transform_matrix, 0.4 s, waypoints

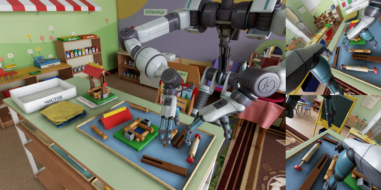R 662 57 51, -2 17 -98, 97 26 2, 119, tips 21 -19 149, 30 135 151, 5 135 151. L 705 230 143, 1 1 -100, -77 64 0, 119, tips 21 20 148, 30 -134 152, 6 -137 151. Camera 1239 387 563, -67 -60 -44, -67 75 1
right matrix: -0.255 0.967 -0.024 0.662 0.951 0.255 0.173 0.057 0.173 0.021 -0.985 0.051; gripper: 0.119; thumb: 0.021 -0.019 0.149; index: 0.030 0.135 0.151; middle: 0.005 0.135 0.151
left matrix: -0.644 -0.765 0.005 0.705 -0.765 0.644 0.007 0.230 -0.008 0.000 -1.000 0.143; gripper: 0.119; thumb: 0.021 0.020 0.148; index: 0.030 -0.134 0.152; middle: 0.006 -0.137 0.151

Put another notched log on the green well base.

right matrix: -0.254 0.967 -0.023 0.661 0.951 0.254 0.173 0.059 0.173 0.022 -0.985 0.032; thumb: 0.021 -0.015 0.152; index: 0.030 0.130 0.154; middle: 0.005 0.130 0.155
left matrix: -0.644 -0.765 0.006 0.705 -0.765 0.644 0.006 0.230 -0.008 0.000 -1.000 0.144; index: 0.030 -0.139 0.149; middle: 0.005 -0.137 0.151
